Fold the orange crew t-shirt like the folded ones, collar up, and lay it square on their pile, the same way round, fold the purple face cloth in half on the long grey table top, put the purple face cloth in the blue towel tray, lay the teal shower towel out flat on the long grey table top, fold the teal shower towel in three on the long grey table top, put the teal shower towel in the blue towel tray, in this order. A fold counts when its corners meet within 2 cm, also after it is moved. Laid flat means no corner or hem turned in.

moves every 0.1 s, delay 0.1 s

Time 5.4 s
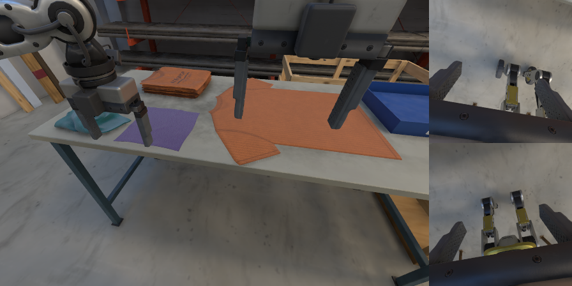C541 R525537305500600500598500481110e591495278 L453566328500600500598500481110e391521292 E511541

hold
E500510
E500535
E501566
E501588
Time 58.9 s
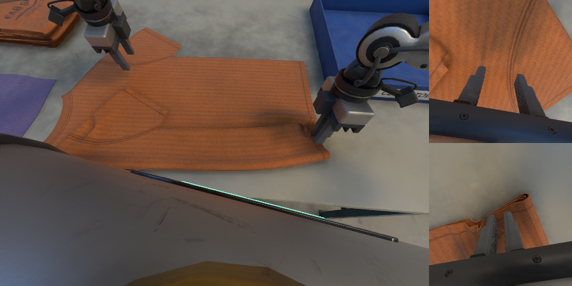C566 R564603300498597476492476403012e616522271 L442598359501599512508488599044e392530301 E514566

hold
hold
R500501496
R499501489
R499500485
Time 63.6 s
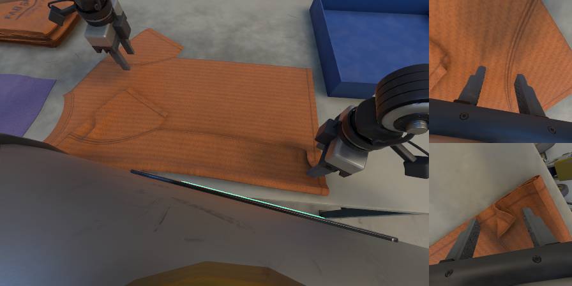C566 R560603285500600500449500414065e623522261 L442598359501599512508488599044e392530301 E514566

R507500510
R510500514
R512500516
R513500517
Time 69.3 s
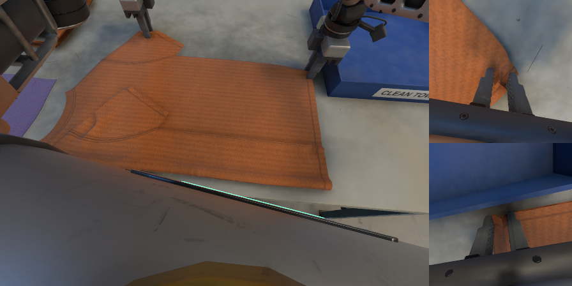C566 R573606355500600500492500400012e596531290 L447606399500600500509500600021e445540328 E514566

R500503500500500500495
L500505499500500501495
R500503500500500500497 L500504499
L499504500499500500497
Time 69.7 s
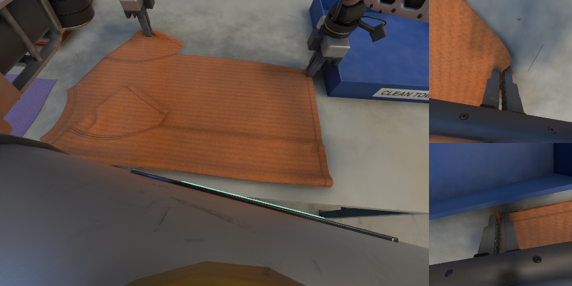C566 R572606355500600500492500400004e596531290 L447606399500600500509500600006e443540328 E514566

hold
hold
R500502500
hold
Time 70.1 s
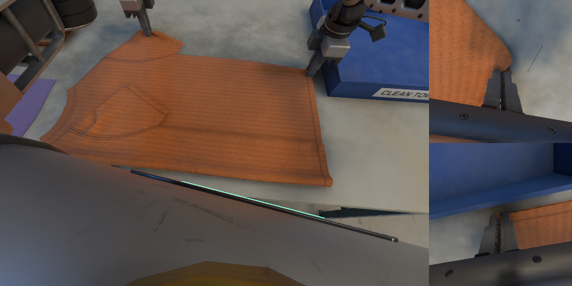C566 R573606355501600501492501400004e597531290 L447606399500600500509500600004e447540328 E514566

L500504499
R500503500
hold
L500503500
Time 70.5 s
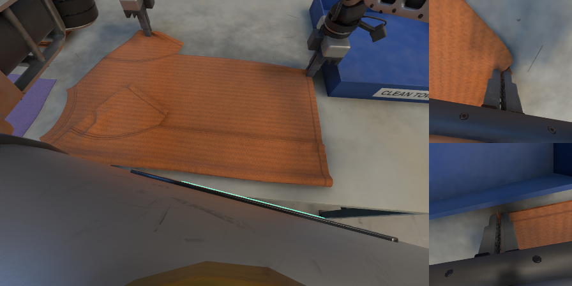C566 R573606355501600501492501400004e597531290 L447606399500600500509500600004e447540328 E514566

hold
hold
R500501499 L500499497501500500500
R500498498501500501500 L499495493
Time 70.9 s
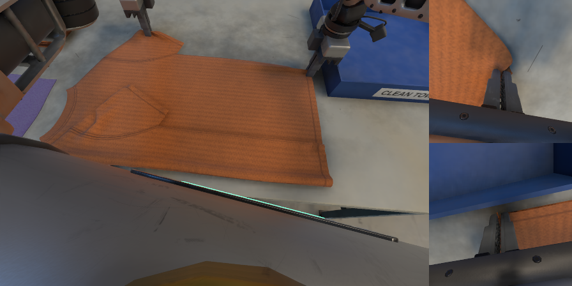C566 R572606355500600501492501400004e597531289 L447606399500600500509500600004e442539328 E514566

R499496497 L497490488501500500500
R500493496502500500500 L499483485502500500500
R500491495503500500500 L499480481503500499500
R500490494504500500500 L498478479503500499500
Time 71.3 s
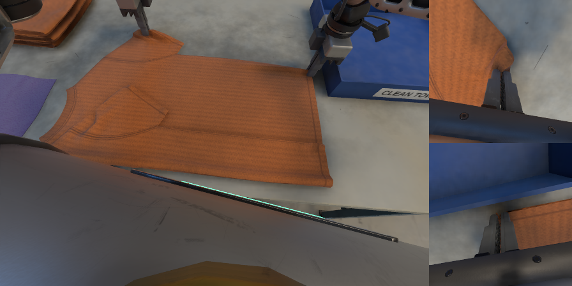C566 R572604353500600503491503400004e600528287 L447601393500600503509497600004e421534323 E514566

R500491494505499499500 L498479480503500499500
R500493495505499499500 L499480480503500500500
R499493495504500500500 L499480480503500500500
R499493494504500500500 L498480480503500499500
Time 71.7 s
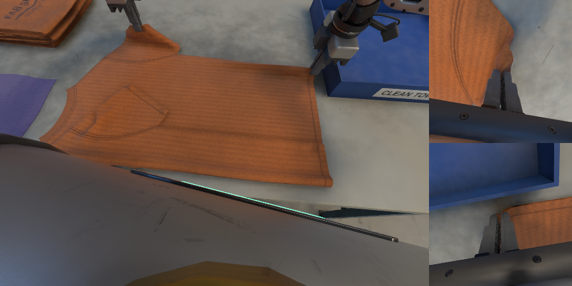C566 R572600350501599510492510401004e605525283 L446591384500600509508491599004e408529316 E514566

R499493494505500500500 L498480480503500499500
R500494494505500500500 L498480480503500500500
R500494494505500499500 L498480480502500500500
R499494494505500499500 L499479480502500500500
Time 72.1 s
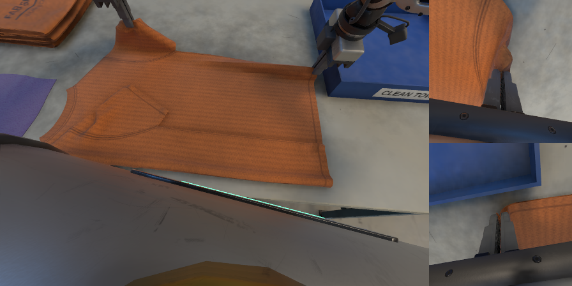C566 R572597348501598518492518402004e609523279 L445582375501599514508486599004e400526309 E514566

R499493494505500500500 L498478480
R499494493506500500500 L498476480501500500500
R499494493506500499500 L498474479501500500500
R499493493506500499500 L498475479501500500500
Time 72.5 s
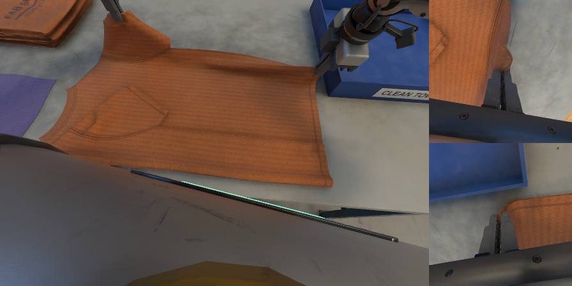C566 R571594345502597526492526404004e613521275 L444572366501599516508484598004e394523304 E514566

R499494493506500500500 L498478479501500500500
R500496493506500500500 L498482479501501500500
R500497493506500499500 L498486480501500500500
R499498493506500499500 L498494480
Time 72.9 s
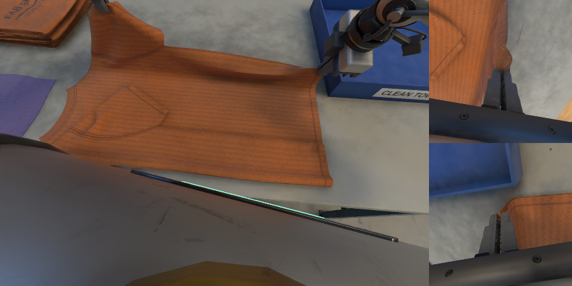C566 R571592342502594535492535407004e616520270 L443562357501598519508481598004e390522298 E514566

R499500492506500500500 L498503480499500500500
R500503492506500500500 L498514480498500500500
R500505492506500499500e505501493 L498523480497500500500
R499506492506500499500 L498525480497500500500
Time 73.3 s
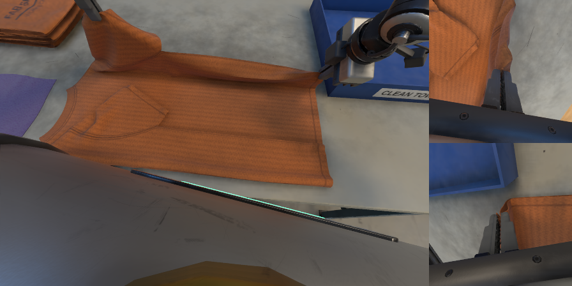C566 R571592338503590544493544410004e619521267 L442566348501599517508483598004e386524293 E514566

R499506493506500500500 L498524480497500500500
R499506493505500500500 L498523480497500500500
R499505493505500499500 L498522480497500500500
R499505493505500499500 L498521479496500500500
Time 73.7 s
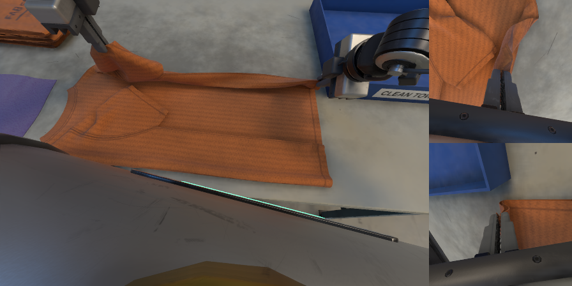C566 R570595335504586551493551414004e621524264 L442577339501599513508487599004e383527288 E514566

R499505494505500500500 L498520479496500500500
R500505494505500500500 L498520479497500501500
R500504493505500500500 L498520479497500501500
R499504493504500500500 L497521478496500500500
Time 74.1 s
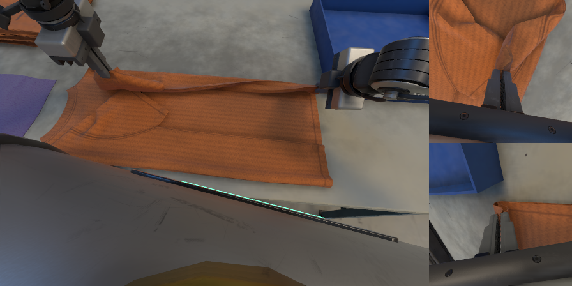C566 R570597332504582558493558419004e623527261 L441586329500600507508493599004e381529284 E514566

R499504494504500499500 L497520478495500500500
R499504494504500499500 L498519477495500500500
R500505493504500500500 L498518477495501500500
R500504493504500500500 L497517475494500501500
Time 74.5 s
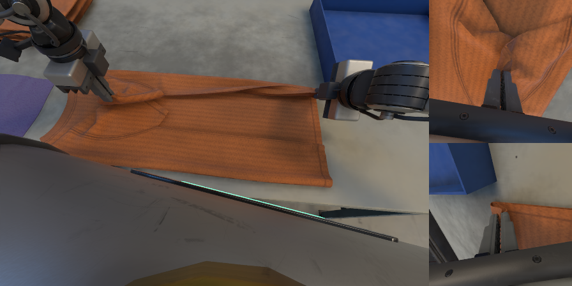C566 R570599329505578562494563422004e624530259 L440595319500600501508499600004e379530280 E514566

R500504493 L497514476494500501500
R499504494502500500500 L498509482495500500500
R500503496 L499505488496500500500
L499502495
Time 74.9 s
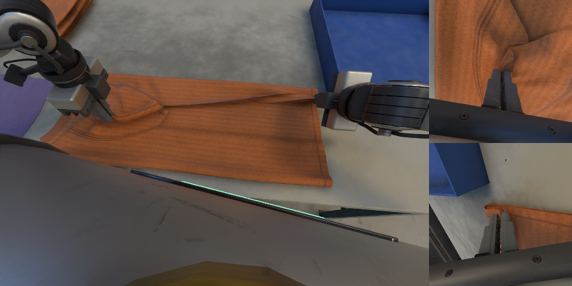C566 R569601326505576565494565425004e625532257 L439600310499600493508507599004e378530277 E514566

L500501499
hold
L500500500
hold
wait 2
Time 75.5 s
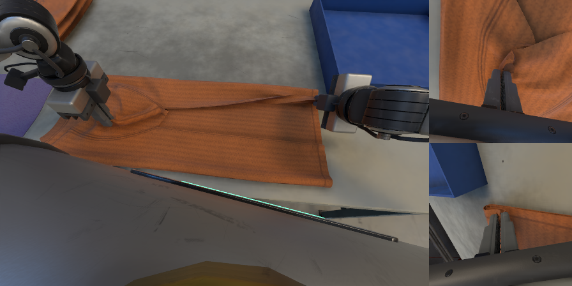C566 R570601326505576565494566425004e625532257 L438600309499600492508508599004e378530277 E514566

R499499499500500500530 L500500500500500500540
R499499498 L500500500500500500540
R500498497 L500500500500500500540
R500498496 L500500500500500500534
R500499496
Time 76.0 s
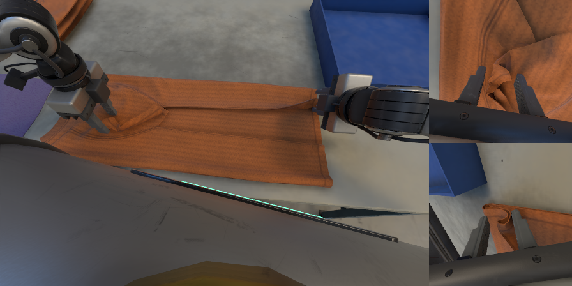C566 R569600325505576565494565425034e625532256 L438600309499600492508508599061e378530277 E514566

R500499498
hold
hold
hold
